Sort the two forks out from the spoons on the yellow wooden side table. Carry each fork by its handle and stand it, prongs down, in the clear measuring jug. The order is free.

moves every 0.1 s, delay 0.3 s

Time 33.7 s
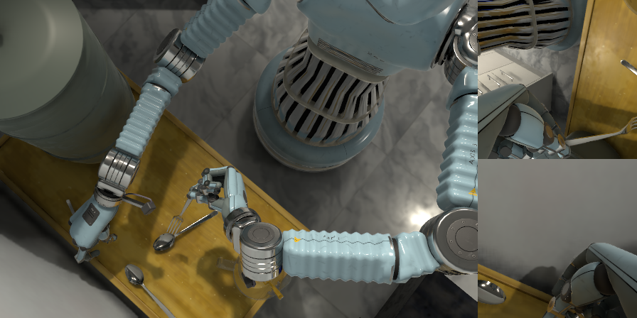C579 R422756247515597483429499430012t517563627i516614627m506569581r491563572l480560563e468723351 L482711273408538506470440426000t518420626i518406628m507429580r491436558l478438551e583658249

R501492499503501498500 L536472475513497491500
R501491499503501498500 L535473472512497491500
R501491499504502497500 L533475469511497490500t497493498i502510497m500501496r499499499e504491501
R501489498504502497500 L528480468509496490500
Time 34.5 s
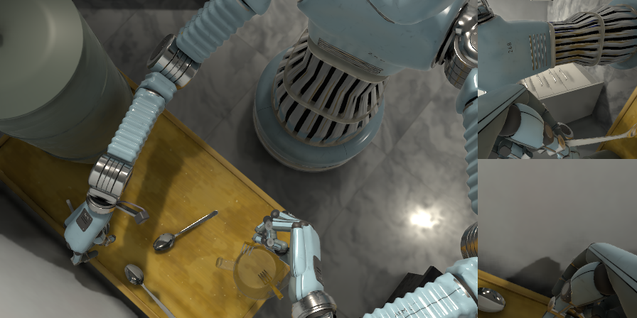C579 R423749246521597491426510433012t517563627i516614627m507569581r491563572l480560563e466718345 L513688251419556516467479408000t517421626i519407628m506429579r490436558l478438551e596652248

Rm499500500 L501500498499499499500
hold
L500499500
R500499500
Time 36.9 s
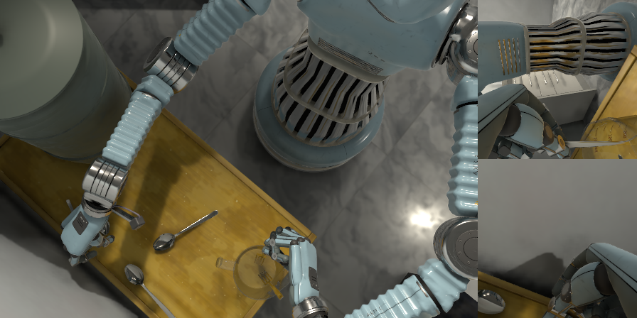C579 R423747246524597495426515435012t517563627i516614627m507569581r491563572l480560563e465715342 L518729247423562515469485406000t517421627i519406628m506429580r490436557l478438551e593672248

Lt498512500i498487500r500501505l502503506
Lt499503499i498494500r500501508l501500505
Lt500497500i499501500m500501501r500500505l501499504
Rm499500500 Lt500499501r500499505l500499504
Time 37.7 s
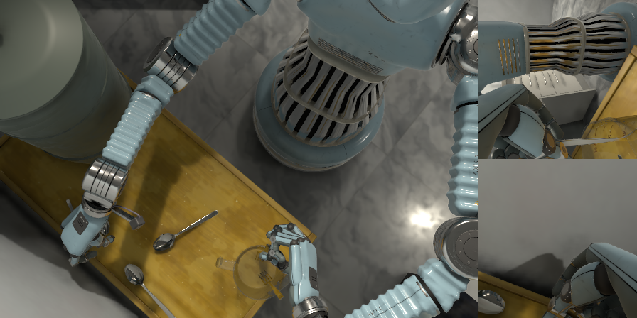C579 R423747246524597495426515435012t517563627i516614627m506569581r491563572l480560563e465715342 L518729247423562515469485406009t516435629i516389627m507430582r490437567l479439559e593672248

Lr500500502
Rm501500500 L501497500t499510501i500490500
L504491499t499520501i500478500
L508482499t499520501
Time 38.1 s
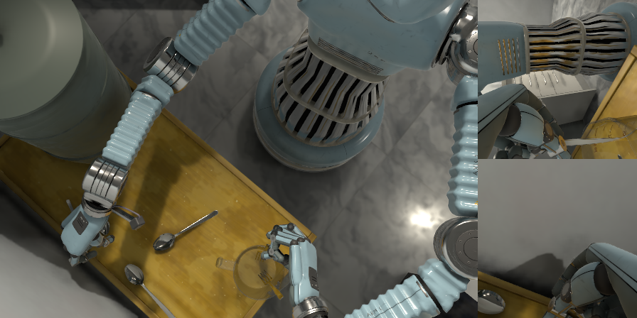C579 R423747246524597495426515435012t517563627i516614627m506569581r491563572l480560563e465715342 L518729247423562515469485406006t517433627i516390627m507430581r491437571l479439562e593672248

L513473498
L517464497
L520458496
L519460497
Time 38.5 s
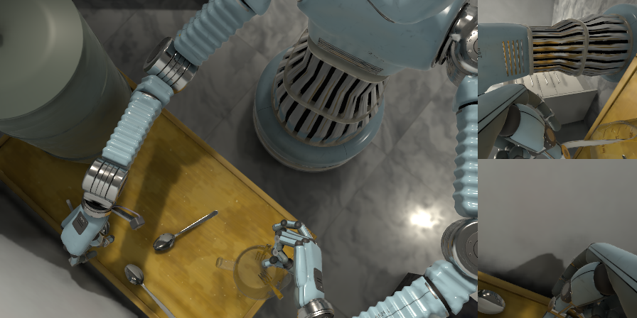C579 R423747246524597495426515435012t517563627i516614627m506569581r491563572l480560563e465715342 L521723247423562515469485406034t516451628i516369628m507432582r491437572l479439562e596670247

L515468498
L510479499
L505490499
hold
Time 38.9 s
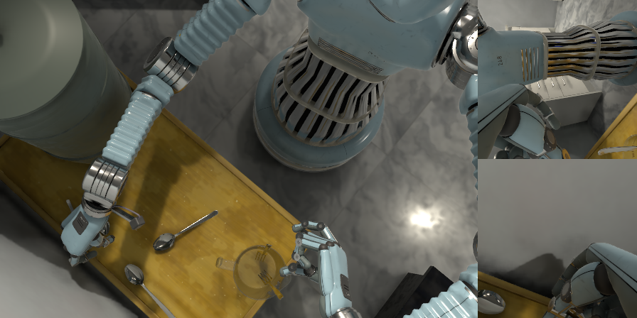C579 R423747246524597495426515435012t517563627i516614627m506569581r491563572l480560563e465715342 L529706245423562515470485406038t516454628i516368627m507431582r491437572l479439562e605661247

hold
hold
hold
hold
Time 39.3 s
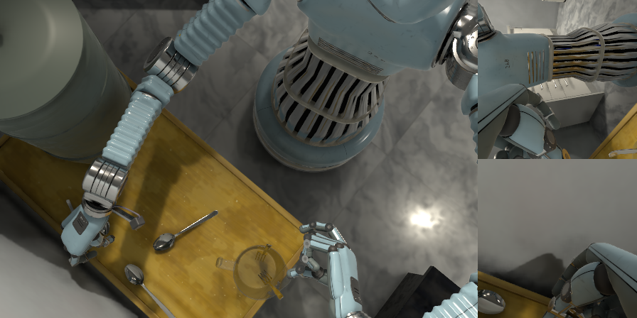C579 R423747246524597495426515435012t517563627i516614627m506569581r491563572l480560563e465715342 L531703245423562515469485406038t516454628i516368627m507431582r491437572l479439562e607658247

hold
hold
hold
hold
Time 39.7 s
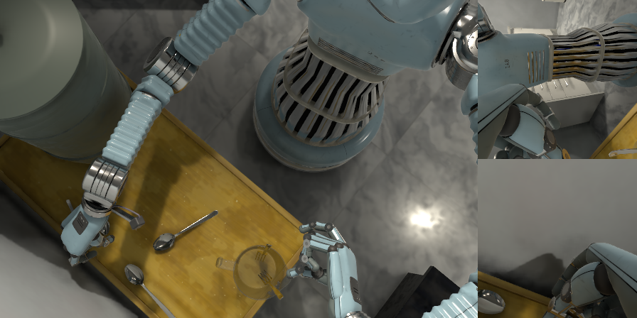C579 R423747246524597495426515435012t517563627i516614627m506569581r491563572l480560563e465715342 L531703245423562515469485406038t516454628i516368627m507431582r491437572l479439562e607659247

hold
hold
hold
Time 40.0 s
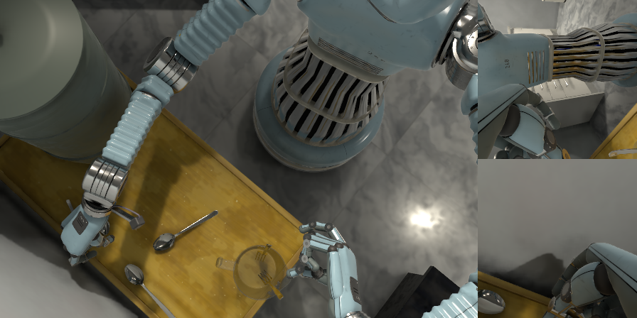C579 R423747246524597495426515435012t517563627i516614627m506569581r491563572l480560563e465715343 L531703245423562515469485406038t516454628i516368627m507431582r491437572l479439562e607659247

hold
hold
hold
hold
hold
hold
hold
hold
hold
hold
hold
hold
hold
hold
hold
hold
hold
hold
hold
hold
hold
hold
hold
hold
hold
hold
hold
hold
hold
hold
hold
hold
hold
hold
hold
hold
hold
hold
hold
hold
hold
hold
hold
hold
hold
hold
hold
hold
hold
hold
hold
hold
hold
hold
hold
hold
hold
hold
hold
hold
Rt501500500
hold
hold
Rt499500500
hold
hold
hold
hold
hold
hold
hold
hold
hold
hold
Rt499500500
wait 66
done
